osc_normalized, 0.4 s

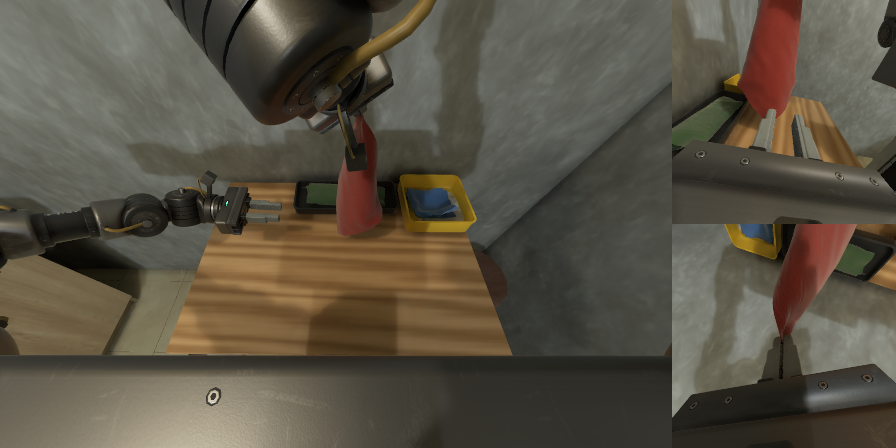R 492 -35 406, 75 -27 -61, -14 83 -54, 2. L 460 146 169, -1 -100 -7, -100 1 0, 24. Base. Head 0 55. Camera 122 0 603, 57 0 -82, 0 -100 0

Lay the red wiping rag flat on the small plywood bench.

[0.018, -0.003, 0.005, 0.001, 0.001, 0.109, 1.00, 0.000, 0.000, 0.000, 0.000, 0.000, 0.000, 0.57, 0.000, 0.000, 0.000, 0.000, 0.000]
